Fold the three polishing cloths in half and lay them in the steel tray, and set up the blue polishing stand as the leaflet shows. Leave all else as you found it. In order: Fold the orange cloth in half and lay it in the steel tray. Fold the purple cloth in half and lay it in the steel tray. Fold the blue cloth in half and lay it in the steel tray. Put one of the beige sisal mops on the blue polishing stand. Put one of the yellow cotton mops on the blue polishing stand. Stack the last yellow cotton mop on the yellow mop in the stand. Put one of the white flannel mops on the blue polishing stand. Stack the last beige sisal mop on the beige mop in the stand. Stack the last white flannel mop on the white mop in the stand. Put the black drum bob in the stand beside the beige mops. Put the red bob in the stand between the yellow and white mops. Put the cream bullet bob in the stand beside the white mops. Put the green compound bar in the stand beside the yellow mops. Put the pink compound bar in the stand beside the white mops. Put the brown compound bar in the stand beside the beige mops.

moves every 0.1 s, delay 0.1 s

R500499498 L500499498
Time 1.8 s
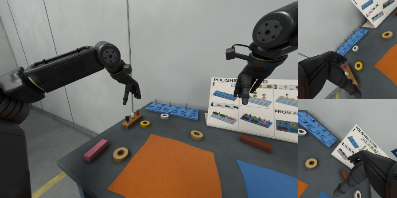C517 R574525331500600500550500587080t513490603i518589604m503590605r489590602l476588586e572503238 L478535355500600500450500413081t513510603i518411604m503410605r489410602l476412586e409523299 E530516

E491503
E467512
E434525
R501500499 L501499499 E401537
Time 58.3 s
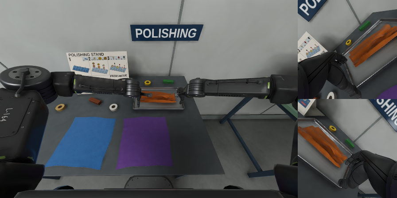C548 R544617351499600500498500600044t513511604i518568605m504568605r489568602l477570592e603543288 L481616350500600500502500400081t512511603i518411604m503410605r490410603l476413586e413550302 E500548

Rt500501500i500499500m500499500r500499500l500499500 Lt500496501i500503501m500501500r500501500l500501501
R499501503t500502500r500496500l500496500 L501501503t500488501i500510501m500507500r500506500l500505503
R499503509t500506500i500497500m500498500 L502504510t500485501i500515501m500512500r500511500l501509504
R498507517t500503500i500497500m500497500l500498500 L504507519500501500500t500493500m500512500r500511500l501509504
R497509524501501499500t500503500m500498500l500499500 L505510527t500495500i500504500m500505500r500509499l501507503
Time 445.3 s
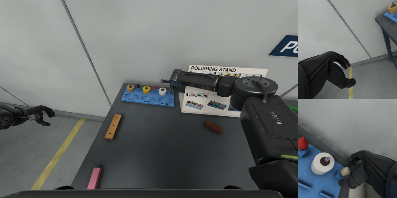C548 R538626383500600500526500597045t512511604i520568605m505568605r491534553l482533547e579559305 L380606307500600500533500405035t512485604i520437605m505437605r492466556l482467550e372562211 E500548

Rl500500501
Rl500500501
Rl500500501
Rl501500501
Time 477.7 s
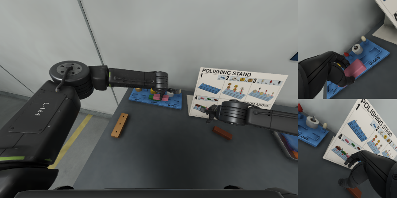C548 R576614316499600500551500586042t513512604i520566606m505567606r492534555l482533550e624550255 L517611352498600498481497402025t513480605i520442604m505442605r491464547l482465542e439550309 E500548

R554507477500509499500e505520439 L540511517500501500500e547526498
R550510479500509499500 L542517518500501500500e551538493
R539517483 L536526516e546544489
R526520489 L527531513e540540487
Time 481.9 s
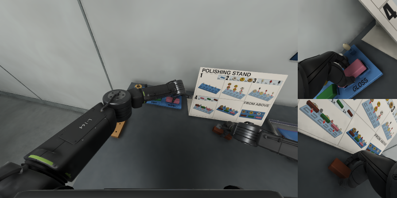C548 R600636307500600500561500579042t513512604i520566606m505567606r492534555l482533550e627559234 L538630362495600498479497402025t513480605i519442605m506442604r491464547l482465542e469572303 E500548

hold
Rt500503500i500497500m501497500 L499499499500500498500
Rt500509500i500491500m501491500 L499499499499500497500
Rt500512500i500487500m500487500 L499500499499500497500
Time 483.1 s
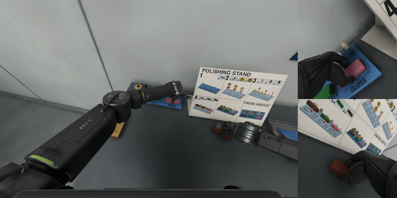C548 R600636307500600500561500579025t513520604i519557605m505557605r492534553l483533548e627559234 L538632362498600497479496402025t513480605i519442605m506442604r491464547l482465542e468574303 E500548

Rr500500498l500500498
L499499498
Rt501520494r500500498l500500498
Lt500481495m499508497
Rr499500498l500501498 Lt500486497i500507499m499506498
L499499499t500495499i500502499m500502499
Lt501500500i500499500m501500500
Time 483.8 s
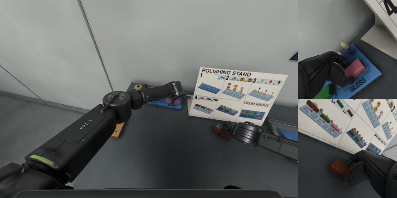C548 R600636307500600500561500579025t513520604i520557605m505557605r492534549l482533544e627559234 L538632362498600497479496402025t513480605i519442605m505442605r491464547l482465542e468574303 E500548

Rr500501499l500501499 Lt500501500m501499500
Lt500501500i500498500m500498500
Lt500502500i500497500m500497500
Lt500506499i500494500m500494500r500501501l500500501
Rr500501499 Lt500507499i500494500m500494500l501502502
Lt500504500r500501504l500501503
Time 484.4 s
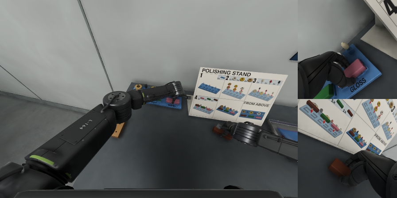C548 R600636307500600500561500579025t513520604i520557605m505557605r492535548l482535543e627559234 L538632362498600497479496402033t513484605i519438605m506438605r491464547l482465543e469574303 E500548

Lr500501503l501502504
Lr500501506l500501505
Lr500501504
Lr500500504
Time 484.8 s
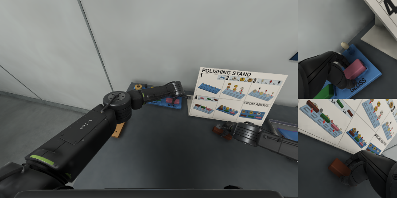C548 R600636307500600500561500579025t513520604i520557605m505557605r492535547l482535543e627559234 L538632362498600497479496402042t513488605i519434605m506434605r491466551l482468547e469574303 E500548

hold
Ll501499501
hold
L499497499
L499488499
L498476498
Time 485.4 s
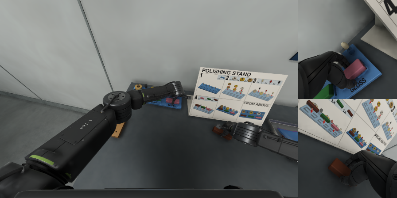C548 R600636307500600500561500579025t513520604i520557605m505557605r492536547l482535543e627559234 L538632362498600497479496402042t513488605i519434605m506434605r491466555l482467550e469574303 E500548

L493462497
L485454494e477477512
L471459490m499500501e460479513
L458468486501499499500e447478513
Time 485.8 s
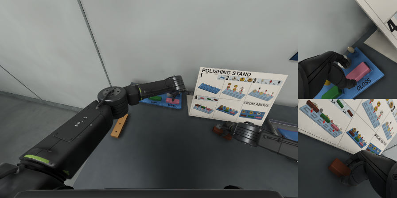C548 R600636307500600500561500579025t513520604i520557605m505557605r492536547l482535543e626559234 L536621362498600497479497402042t513488605i519434605m506434605r491466555l482467550e464569305 E500548

L448479483e439474510
L443485481500498499500e439471506
L441488480500498500500e441473501
R499497499 L441489480e443474497
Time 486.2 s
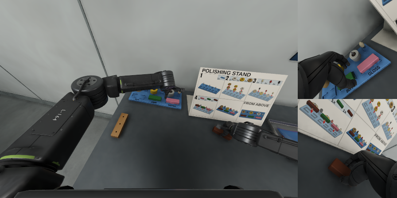C548 R600636307500600500561500579025t512520604i520557605m505557605r492535547l482535543e627559234 L521613357499600499480499402042t513488605i519434605m505434606r491466555l482467550e444561309 E500548

R499489499e500499501 L442489481500498500500e445477492
R497478501e500497494 L442490481e445482488
R489468504500498500500 L442490481e444488483
R479463509500496500500 L441490481499499500500e444492479
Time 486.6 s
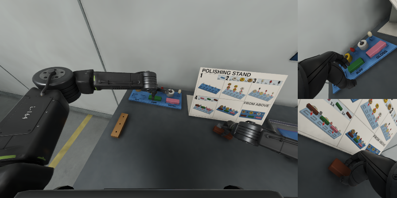C548 R600633307500600500561500579025t512520604i520557605m505557606r492536547l482535543e627558233 L501609351500600500482500402042t513488605i519434605m505434606r491466555l482467550e424553306 E500548

R467470514500491500500 L441492482500498500500e447495476
R457480519500487500500 L441495482500496500500e450495473
R451489522500484500500 L441498483499496500500
R448493523500484500500 L441499483499495500500
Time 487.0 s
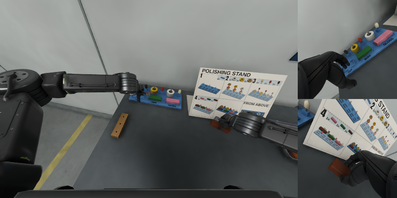C548 R590623312499600500554500584025t512520604i520557605m505557606r492535547l482535543e627557238 L482606345500600501484501401042t513488605i519434605m505434606r491466555l482467550e406551299 E500548

R447494522500486500500 L440499484499495500500
R446494521501488500500 L440499483499495500500
R445494521501490500500 L440500483499495501500
R445495520500493500500e475496560 L440500483499496501500e462501452
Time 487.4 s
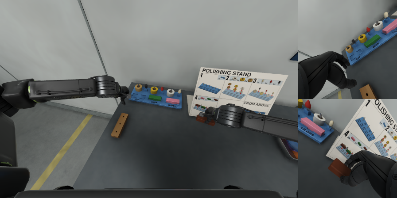C548 R572621320500600500539500592025t512520604i520557605m505557606r492535547l482535543e624556256 L462605339500600501490501401042t513488605i519434605m505434606r491466555l482467550e389551285 E500548

R445496520500495500500e470492562 L441500484500496500500
R446496520500496501500 L441500484500495500500
R446496519501496500500e456473559 L442500484500495500500
R446495520501496501500e448465556 L442500484499495501500
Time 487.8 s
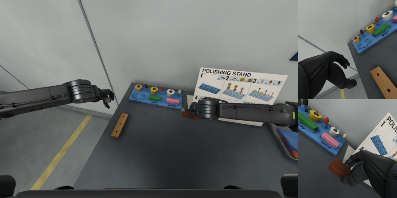C548 R554620327500600499532500595025t512520604i520557605m505557606r492536547l482535543e614555277 L442606333500600501495501400042t513488605i519434605m505434606r491466555l482467550e377552268 E500548

R447494520501496500500e443462551 L442499484499496500500
R447495520500497500500e442468543 L441500484500495500500
R447494520500497500500e444479536 L442499483500495500500
R447495520500497500500e450494530 L443499483500495501500
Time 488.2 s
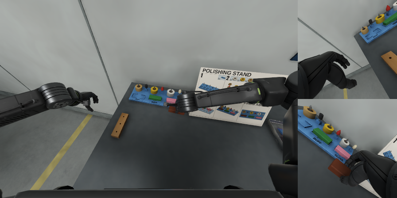C548 R535619334500600500527500596025t512520604i520557605m505557606r492536547l482535543e596543295 L422606328500600500500500400042t513488605i519434605m505434606r491466555l482467550e370554248 E500548

R447495520501496500500 L448499485500496501500
R448496521501496501500 L454499487500496501500
R450497525501497501500 L463499489
R452497528500498501500 L472499491500498500500
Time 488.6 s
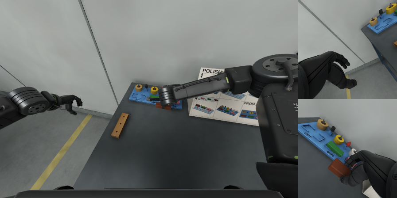C548 R516617342501600500524500597025t512520604i520557605m505557606r492536547l482535543e579542304 L403606323500600500505500400042t513488605i519434605m505434606r491466555l482467550e369556233 E500548

R455497532e453507513 L484499494
R457498535e454507510 L493499497500499500500
R459498538
R460498539
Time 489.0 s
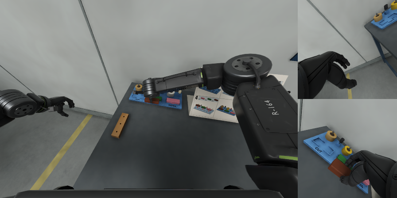C548 R500617352500600499522501598025t512520604i520557605m505557606r492536547l482535543e563544309 L395606321500600500507500400042t513488605i519434605m505434606r491466555l482467550e369556227 E500548

R460501539
R462505539
R469513535e454536497 Le500500501
R478520529e461542495
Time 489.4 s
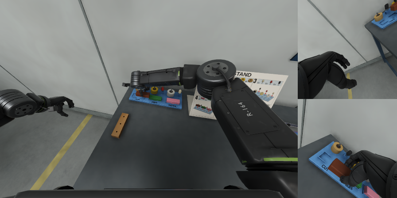C548 R485617366500600499522501598025t512520604i520557605m505557606r492536547l482535543e545550310 L395606321500600500508500400042t513488605i519434605m505434606r491466555l482467550e369556227 E500548

R487523522e469540493
R494522516e477533492
R498515509e485524494
R501510504e492517496
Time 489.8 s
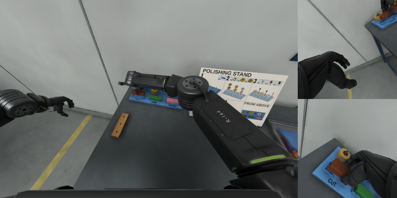C548 R478624375500600499522501598025t512520604i520557605m505557606r492536547l482535543e534563308 L396606321500600500508500400042t513488605i519434605m505434606r491466555l482467550e369557227 E500548

R503506501e498512497
R503506499e498510498
R503505499e498509498
Re499507498
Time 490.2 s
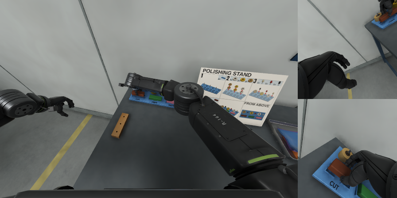C548 R477627376500600500522501598025t512520604i520557605m505557606r492536547l482535543e532568307 L395606321500600500508500400042t513488605i519434605m505434606r491466555l482467550e369557227 E500548

R502501499
hold
hold
hold
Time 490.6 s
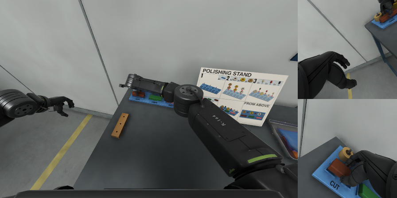C548 R478629376500600500522500598025t512520604i520557605m505557606r492536547l482535543e532569307 L395606321500600500508500400042t513488605i519434605m505434606r491466555l482467550e369557227 E500548

hold
hold
R502499498 L502499499
R503499498 L503499499
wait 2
R502498499
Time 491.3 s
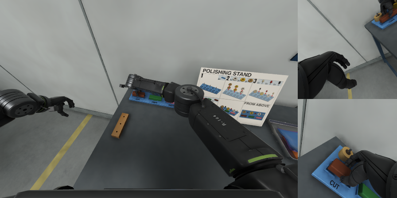C548 R478629376500600500522500598025t512520604i520557605m505557606r492536547l482535543e533569307 L396606321500600500508500400042t513488605i519434605m505434606r491466555l482467550e369557227 E500548

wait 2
R501500498
R501501498500501500500
R501502498
R501502499
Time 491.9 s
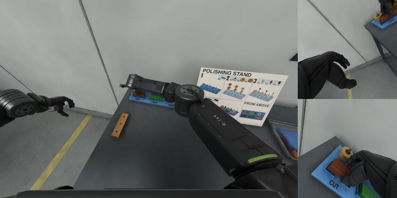C548 R478629376500600500522500598025t512520604i520557605m505557606r492536547l482535543e533570307 L396606321500600500508500400042t513488605i519434605m505434606r491466555l482467550e369557227 E500548

R501502499
R501502499
R501503498
R501503498
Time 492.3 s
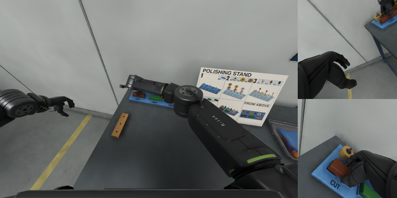C548 R478630376500600500523500597025t512520604i520557605m505557606r492536547l482535543e532570306 L396606321500600500508500400042t513488605i519434605m505434606r491466555l482467550e369557227 E500548

R501502499
R501502499
hold
hold
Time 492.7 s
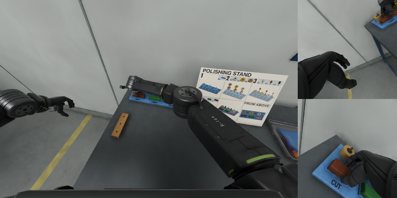C548 R478631376500600500523500597025t512520604i520557605m505557606r492536547l482535543e532571306 L396606321500600500508500400042t513488605i519434605m505434606r491466555l482467550e369557227 E500548

hold
Rt502515496i499492498m500493498
Rt500505499i500497499m500498499
Rt500499500i500501500m500501500
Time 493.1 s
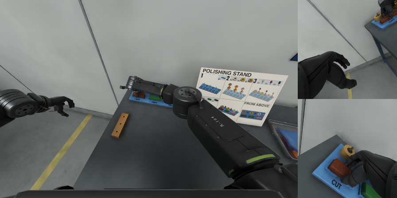C548 R478632376500600500523500597025t512519604i520557606m505557606r492536547l482535543e532571306 L396606321500600500508500400042t513488605i519434605m505434606r491466555l482467550e369557227 E500548

Rt500499500i500501500m500501500
Rt500499500i500502500m500502500
Rt500498500i500502500m500502500
Rt500495500i500506500m500506500r500500501l500500501
Rt500492500i500509500m500508500r500498503l501498502
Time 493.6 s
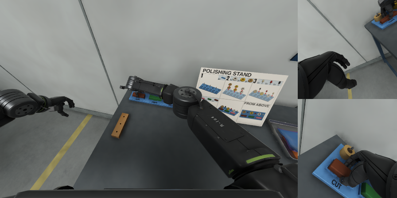C548 R478632376500600500523500597030t512517604i520559606m505560606r492536547l482535543e532571306 L396606321500600500508500400042t513488605i519434605m505434606r491466555l482467550e369557227 E500548

Rt501495500i500507500r500499505l500499504
Rr500499503l500499503
Rr500500502
Rr500500502l500500501
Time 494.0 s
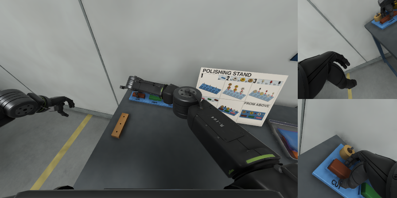C548 R478632376500600500523500597044t513511604i520568606m505568606r492534551l482533547e532571306 L396606321500600500508500400042t513488605i519434605m505434606r491466555l482467550e369557227 E500548

Rl500500501
Rr500500502l500500501
Rr500500502l500500501
Rl500500501
Rr500500502l500500501
Rl501500501
R502497499l501500502
R502489499
R502478498
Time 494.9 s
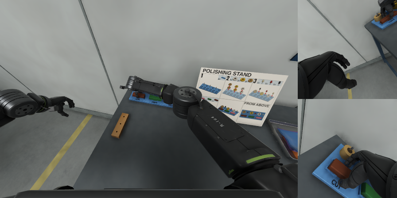C548 R478632376500600500523500597044t513511604i520568606m505568606r492534556l482533549e532571306 L396606321500600500508500400042t513488605i519434605m505434606r491466555l482467550e369557227 E500548

R504464495
R508456490
R516458480500498500500e537471509
R524466470500496500500e547462508 L502499499
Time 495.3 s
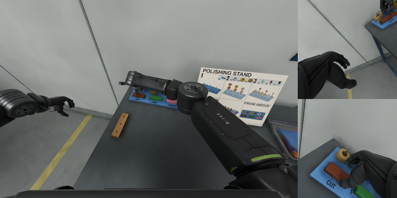C548 R479622375500600500523500597044t513511604i520568606m505568606r492534556l482533550e536566308 L396606321500600500508500400042t513488605i519434605m505434606r491466555l482467550e369557227 E500548

R531476462500494500500e551455505 Le499497502
R534482457499494500500e548452500
R535485456498494500500e543451495
R536486456498495499500e543459491 L500499499
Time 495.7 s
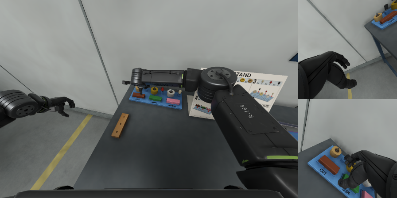C548 R488612364499600502517498599044t513511604i520568606m505568606r492534556l482533550e553552310 L396606321500600500508500400042t513488605i519434605m505434606r491466555l482467550e369556227 E500548

R538488458498495499500e543470489
R541490460498495500500e545482487
R545493464498496500500e549488484
R548496468499496500500e550492481
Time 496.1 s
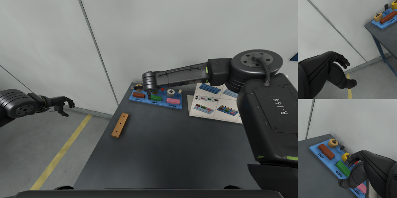C548 R500608350500600501511499599044t513511604i520568606m505568606r492534556l482533550e569540307 L396606321500600500508500400042t513488605i519434605m505434606r491466555l482467550e369556228 E500548

R549498470499497500500
R549499471499497500500
R549499471499497499500
R550499472499497499500
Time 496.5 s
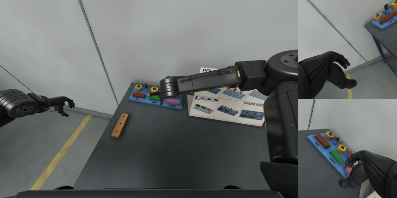C548 R516606340499600501506499600044t513511604i520568606m505568606r492534556l482533550e586538300 L396606321500600500508500400042t513488605i519434605m505434606r491466555l482467550e369556227 E500548

R550499472499497499500e547501463
R549499472499497500500e547502458
R545499474499497500500
R541499476499497500500
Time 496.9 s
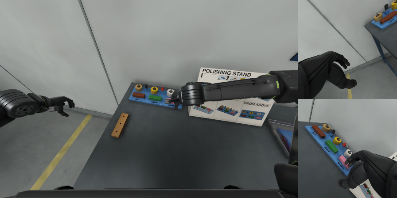C548 R533606331500600501503499600044t513511604i520568606m505568606r492534556l482533550e603539288 L396606321500600500508500400042t513488605i519434605m505434606r491466555l482467550e369556228 E500548

R533500481
R525499485
R515500491
hold
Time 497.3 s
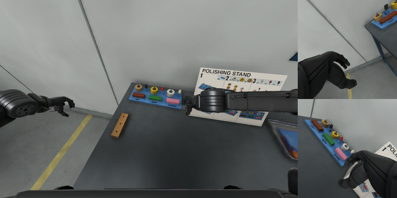C548 R545606324499600501500499600044t513511604i520568606m505568606r492534556l482533550e615542275 L396606321500600500508500400042t513488605i519434605m505434606r491466555l482467550e368556228 E500548

hold
hold
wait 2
R501499498500499500500
hold
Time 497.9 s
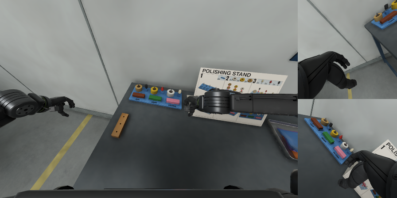C548 R547606323500600500500500600044t513511604i520568606m505568606r492534556l482533550e616543273 L396606321500600500508500400042t513488605i519434605m505434606r491466555l482467550e369556228 E500548

hold
hold
hold
hold
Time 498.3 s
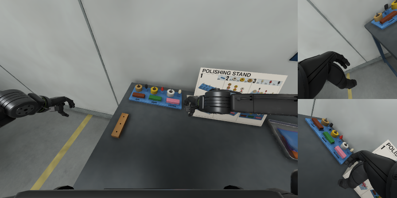C548 R547606323500600500499500600044t513511604i520568606m505568606r492534556l482533550e616543272 L396606321500600500508500400042t513488605i519434605m505434606r491466555l482467550e369556228 E500548

hold
hold
hold
hold
